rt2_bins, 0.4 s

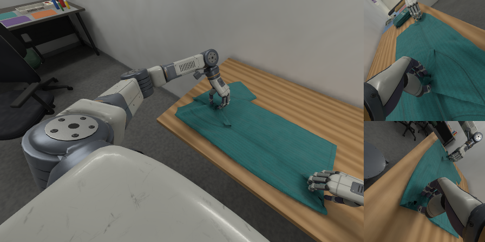R 464 -280 34, 14 0 -99, 2 100 0, 30, tips 15 24 124, 21 69 125, 4 70 125, -13 70 122, -28 72 109. L 590 210 40, -8 0 -100, 1 100 0, 30, tips 15 -24 124, 21 -69 125, 4 -69 125, -12 -69 121, -28 -72 109. Base. Head 39 54. Camera 107 46 560, 46 37 -81, 63 -78 0

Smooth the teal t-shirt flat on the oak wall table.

0 128 127 143 128 128 128 175 128 128 128 128 128 128 128 128 128 128 128 128 128 128 128 128 128 142 128 128 128 175 128 128 128 128 128 128 128 128 128 128 128 128 128 128 128 128 128 128 128 128
